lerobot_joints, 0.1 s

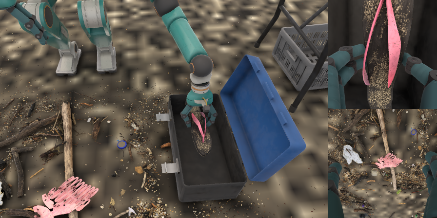R joints 114 44 -49 108 79 -112 -7, 540 -40 505, 0 0 -100, 0 100 0, 126, tips 0 -75 146, 12 74 147, -12 74 147. L joints 53 35 20 67 28 -72 78, 572 478 133, 20 2 -98, 5 -100 -1, 50, tips 0 36 145, 12 -33 146, -12 -30 146. Torso joints 24. Camera 1176 293 908, -66 6 -75, 9 100 0
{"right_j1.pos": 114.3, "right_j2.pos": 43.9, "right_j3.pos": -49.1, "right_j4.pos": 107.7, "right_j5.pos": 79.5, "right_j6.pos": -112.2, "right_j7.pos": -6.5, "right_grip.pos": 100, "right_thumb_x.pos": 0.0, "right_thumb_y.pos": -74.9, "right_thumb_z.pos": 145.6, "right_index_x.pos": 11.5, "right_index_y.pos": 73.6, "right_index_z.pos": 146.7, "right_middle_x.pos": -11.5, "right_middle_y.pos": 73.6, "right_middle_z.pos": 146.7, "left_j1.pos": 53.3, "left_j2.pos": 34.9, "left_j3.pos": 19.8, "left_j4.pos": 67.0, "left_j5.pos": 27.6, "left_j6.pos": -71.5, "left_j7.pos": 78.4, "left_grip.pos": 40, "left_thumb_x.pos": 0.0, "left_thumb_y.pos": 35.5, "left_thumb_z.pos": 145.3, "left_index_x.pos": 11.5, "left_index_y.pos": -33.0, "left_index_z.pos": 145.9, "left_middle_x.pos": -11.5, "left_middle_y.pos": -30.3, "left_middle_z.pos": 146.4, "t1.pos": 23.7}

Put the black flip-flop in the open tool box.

{"right_j1.pos": 114.3, "right_j2.pos": 43.9, "right_j3.pos": -49.1, "right_j4.pos": 107.7, "right_j5.pos": 79.5, "right_j6.pos": -112.2, "right_j7.pos": -6.5, "right_grip.pos": 100, "right_thumb_x.pos": 0.0, "right_thumb_y.pos": -74.9, "right_thumb_z.pos": 145.6, "right_index_x.pos": 11.5, "right_index_y.pos": 73.6, "right_index_z.pos": 146.8, "right_middle_x.pos": -11.5, "right_middle_y.pos": 73.6, "right_middle_z.pos": 146.8, "left_j1.pos": 56.9, "left_j2.pos": 33.4, "left_j3.pos": 18.7, "left_j4.pos": 54.4, "left_j5.pos": 26.7, "left_j6.pos": -62.0, "left_j7.pos": 74.8, "left_grip.pos": 28, "left_thumb_x.pos": 0.0, "left_thumb_y.pos": 24.5, "left_thumb_z.pos": 143.3, "left_index_x.pos": 11.5, "left_index_y.pos": -25.4, "left_index_z.pos": 144.4, "left_middle_x.pos": -11.5, "left_middle_y.pos": -20.7, "left_middle_z.pos": 144.4, "t1.pos": 23.7}
